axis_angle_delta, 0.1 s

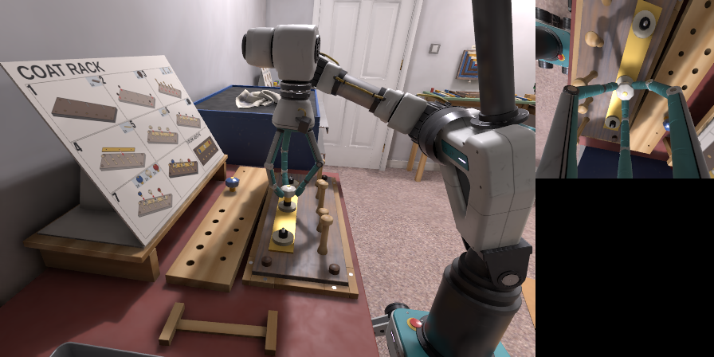R 506 36 71, 0 0 -100, 97 -23 0, 29, tips 0 -21 199, 19 10 199, -17 11 199. Base. Camera 485 605 362, 11 -90 -42, -99 -13 3

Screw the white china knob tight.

position: 0.0 0.1 0.0; rotation: 0.00 0.00 -1.00 33.5; gripper: 1.4; thumb: 0.0 1.7 -0.5; index: -2.4 -1.3 -0.9; middle: 2.2 -1.4 -0.9
